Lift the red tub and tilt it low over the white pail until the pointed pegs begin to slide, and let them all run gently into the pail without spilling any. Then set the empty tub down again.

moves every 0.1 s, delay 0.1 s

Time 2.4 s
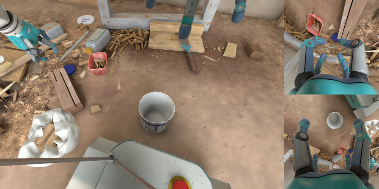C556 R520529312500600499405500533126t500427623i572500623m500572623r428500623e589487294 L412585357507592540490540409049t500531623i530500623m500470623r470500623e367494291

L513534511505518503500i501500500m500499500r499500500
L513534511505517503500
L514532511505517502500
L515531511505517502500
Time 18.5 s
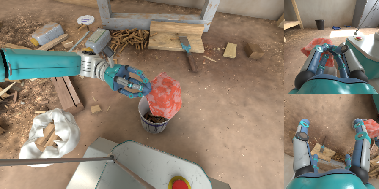C556 R582528328500600499405501532126t500427623i572500623m500572623r428500623e627475272 L500577307587495451463429440001t500505621i507500623m500490624r494500622e412535291

L491507509491500491500m499523484
L493505508492500493500m499523485
L496502505495500495500m499523485
L498500502498500497500m499523485
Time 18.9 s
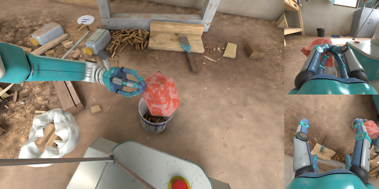C556 R582528328500600499405501532126t500427623i572500623m500572623r428500623e627475272 L496579311586479453454427449001t500505621i507500623m500490624r494500622e424536294

Lm499523485
Lm499523485
Lm499523485
Lm499523485
L497497502501500501500m499523485
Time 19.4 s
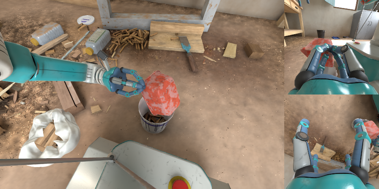C556 R582528328500600499405501532126t500427623i572500623m500572623r428500623e627475272 L496579311585477453453428450001t500505621i507500623m500490624r494500622e427536295

L494493505503501503500m499523485
L489487510508502505500m499523485
L484482515512502507500m499523485
L481482517515502509500m499523485e461483511
